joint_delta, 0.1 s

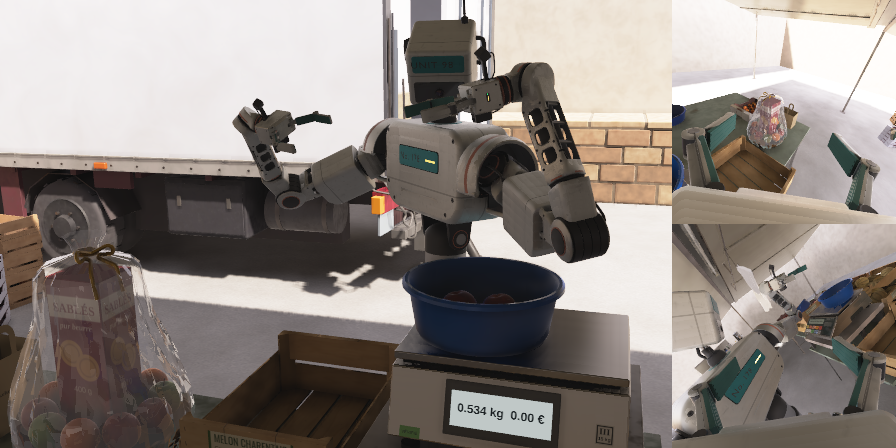R joints 58 35 -23 107 -68 93 -40, 394 -98 422, -40 91 -7, 84 34 -42, 144. L joints 36 72 44 135 -121 112 -8, 381 419 511, 94 -28 -22, -29 -96 -3, 144. Torso joints 337. Camera 1155 1763 657, -39 -89 -24, -91 41 -3

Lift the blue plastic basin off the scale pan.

R499500500500500500500501 L531570394484495461571500
